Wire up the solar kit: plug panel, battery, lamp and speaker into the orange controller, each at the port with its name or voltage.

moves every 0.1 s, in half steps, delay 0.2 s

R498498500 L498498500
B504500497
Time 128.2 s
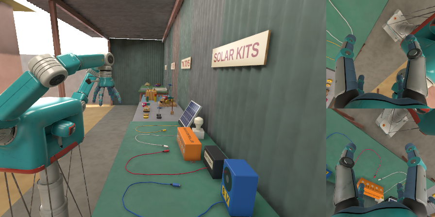C513 R427541472499600500511500599126t500427623i572500623m500572623r428500623e396501408 L406541528501600500489500401126t500573623i573500623m500427623r427500623e367502588

B516500490
B530499479
B543499469
B552499464
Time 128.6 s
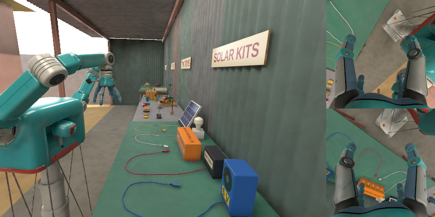C513 R431541470500600500514500599126t500427623i572500623m500572623r428500623e401501405 L412541525501600500486500401126t500573623i573500623m500427623r427500623e376502586

L506498499 B558499458
B558498458
B554497464
R500498496 B546496472
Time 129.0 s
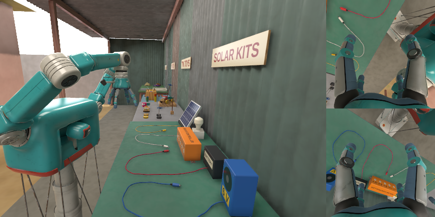C513 R456541456499600500525500597126t500427623i572500623m500572623r428500623e417501395 L443541513501600500475500403126t500573623i573500623m500427623r427500623e413502578

B535496484
R492496504 B520495500
L487496507
hold
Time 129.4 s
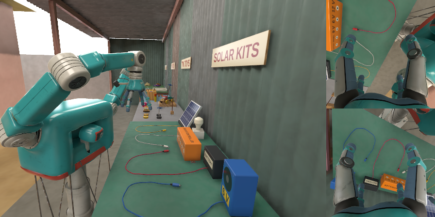C513 R471542444499600501532500595126t500427623i572500623m500572623r428500623e426501388 L463541503500600500468500405126t500573623i573500623m500427623r427500623e436502570

hold
hold
hold
hold
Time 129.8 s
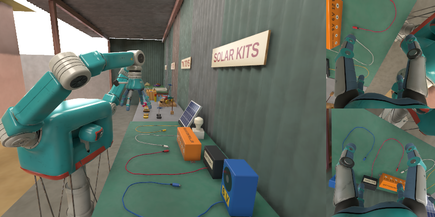C513 R470542446499600501531500595126t500427623i572500623m500572623r428500623e427501389 L461541504500600500469500405126t500573623i573500623m500427623r427500623e434502571

hold
hold
hold
hold
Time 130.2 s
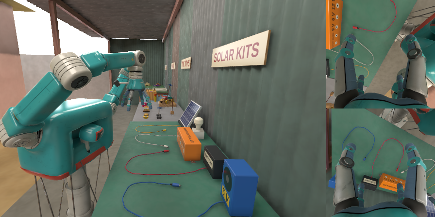C513 R469541446499600500531500595126t500427623i572500623m500572623r428500623e427501389 L460541505501600500469500405126t500573623i573500623m500427623r427500623e434502571

R491498482 L505510518498484500500t500492500i491500500m500509500r509500500 B500500500
R478498465 L510524537498470498500t500488500i488500500m500512500r512500500
R469496448 L511530545498464498500t500489500i489500500m500511500r511500500
R468498438 L515530545498462498500t500491499i490500499m500510499r510500499
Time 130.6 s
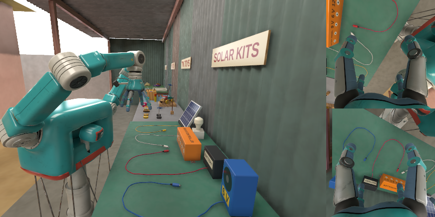C513 R467542443499600500531500595126t500427623i572500623m500572623r428500623e425501385 L461544508501600499480499402118t500566624i565500624m500435624r435500624e434505575

R468498428e468492428 L519530543498460498500t500494500i489500500m500511500r511500500
R464498428e464494428 L517532545498460498500t500495500i489500500m500511500r511500500
R462496436e466498436 L513530545496462498500t500495500i488500500m500512500r512500500
R469498446e471504448 L513530545496462498500t500494500i488500500m500512500r512500500
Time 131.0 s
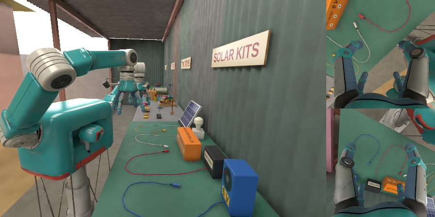C513 R460541428500600501531499595126t500427623i572500623m500572623r428500623e419500369 L465551518503600497509497400096t500556623i553500623m500447623r447500623e435514584

R479498457e476504461 L517530545498462498500t500492500i488500500m500512500r512500500
R486498469 L517532545498462500500t500491500i489500500m500511500r511500500
R491496482 L517530545498462498500t500491500i495500500m500505500r505500500
L515530547498460498500t500492500i495500500m500505500r505500500
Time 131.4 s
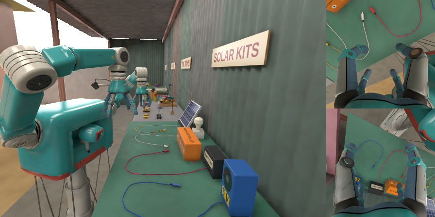C513 R456542418499600501531499595126t500427623i572500623m500572623r428500623e414500360 L469558528504600496537494407074t500548623i540500623m500460623r460500623e436527592

L515530547498460498500t500492500i499500500m500501500r501500500
R498498502 L517530545498462498500t500493499i487500497m500513497r513500497
L517530543498462498500t500497500i498500500m500502500r502500500
L515530543498462498500t500495499i493500499m500507499r507500499
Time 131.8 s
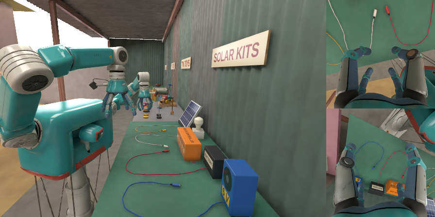C513 R455541418499600500531500595126t500427623i572500623m500572623r428500623e414500359 L473565538507600495562492422059t500538623i535500623m500465623r465500623e438543598

L515530545498462498500t500498500i504500501m500496501r496500501e483550515
L515530547498460498500e469534516
L515530547498460498500e461524516
L515530545498462498500e459516514
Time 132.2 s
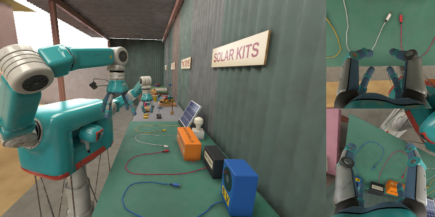C513 R455541418499600500531500595126t500427623i572500623m500572623r428500623e414500359 L477573549510599495584489446054t500535623i533500623m500467623r467500623e435554602

L515530545498462498500e459510512
L515530545498460498500r499500500e461506510
L517530545498460498500e463506510
L517530545498462498500
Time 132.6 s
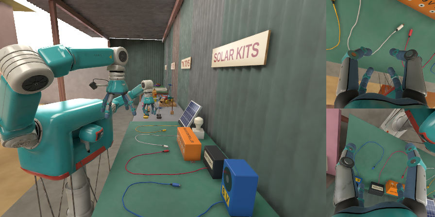C513 R455541418499600500531500595126t500427623i572500623m500572623r428500623e414500359 L480579557512599496594487469056t500535623i534500623m500466623r466500623e426557604

L517530545496462498500e474516506
L517530545496462498500e470504506
L515530545498462498500e476502503
L515530545498462498500e480506503
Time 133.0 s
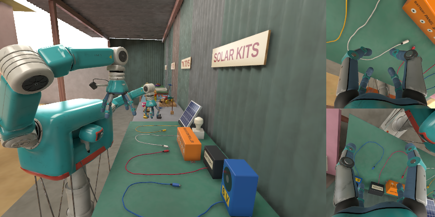C513 R455541418499600500531500595126t500427623i572500623m500572623r428500623e414500359 L484586567514599497599486498056t500535623i534500623m500466623r465500623e420559606

L515530545498460498500
L517530545498460498500
L517532545498462498500
L517530545498462498500
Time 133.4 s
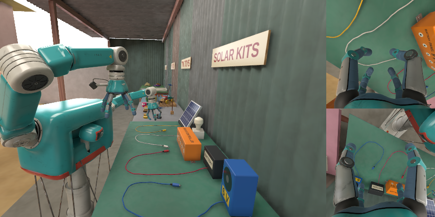C513 R455541418499600500531500595126t500427623i572500623m500572623r428500623e414500359 L488593577515599500595485527056t500535623i534500623m500466623r465500623e416561606

L515530545498462498500
L515530543496462498500
L517530545496460498500
L517530545498460498500
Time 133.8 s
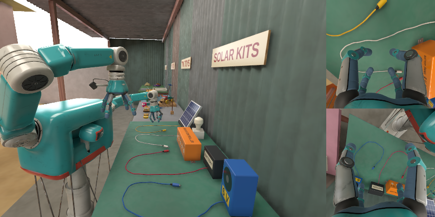C513 R455541418499600500531500595126t500427623i572500623m500572623r428500623e414500359 L491600587516599502584485553056t500535623i534500623m500466623r465500623e414563606

L517530545498462498500
L517530543498462498500
L517530545498462498500
L517530545498462498500e506494500
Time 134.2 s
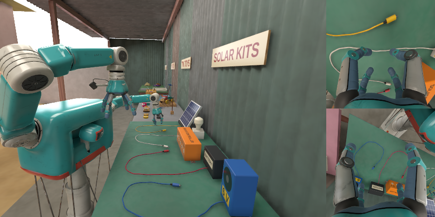C513 R455541418499600500531500595126t500427623i572500623m500572623r428500623e414500359 L495607596516599504564486575056t500535623i534500623m500466623r465500623e415564606

L517530545498460498500e510494499
L517532545498462498500
L519538555498476500500
L524540563498490500500
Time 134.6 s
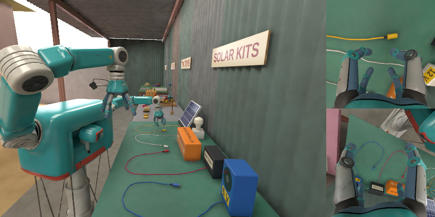C513 R455541418499600500531500595126t500427623i572500623m500572623r428500623e414501360 L500615608516598507538487592056t500535623i534500623m500466623r465500623e418564606

L521536557
L515528543
L507514524
L502504508
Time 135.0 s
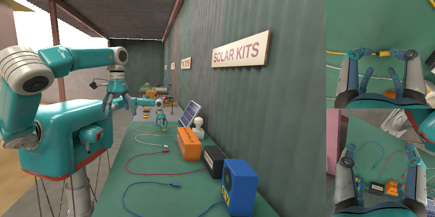C513 R455541418499600500531500595126t500427623i572500623m500572623r428500623e414501360 L503622618515599506536488593056t500535623i534500623m500466623r465500623e423565605

L500498502
hold
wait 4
R498496500 L498496500
hold
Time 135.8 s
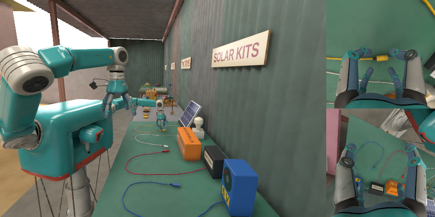C513 R455541418499600500531500595126t500427623i572500623m500572623r428500623e414501360 L504623619516599507536488593056t500535623i534500623m500466623r465500623e424565605

hold
hold
L498500498t500492500i492500500m500508500r508500500
L498504496t500498500i496500499m500504499r504500499
L498506494t500489497i482500495m500518495r518500495
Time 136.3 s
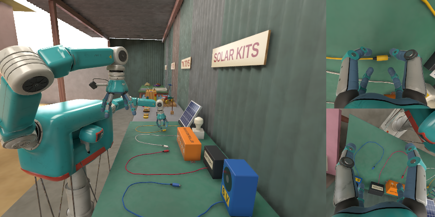C513 R455541418499600500531500595126t500427623i572500623m500572623r428500623e414501360 L504623619516599507536488593049t500531623i531500623m500469623r468500623e423565605

L498506494t500496500i495500500m500505500r505500500
L498506494502502500500t500497501
L498506494t500499501i502500502m500498502r499500502
L498506494t500498499i496500499m500504499r504500499
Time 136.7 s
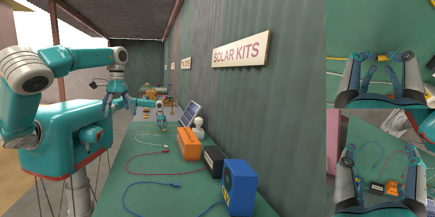C513 R455541418499600500531500595126t500427623i572500623m500572623r428500623e414501360 L503625617516598507537487592037t500527623i524500622m500476622r475500622e423566605

L498506494t500487495i482500492m500518492r519500492
L498508494t500498500i497500499m500503499r503500499
L498508494500502498500t500493498i490500496m500510496r510500496
L500506496t500505503i510500504m500490504r490500504
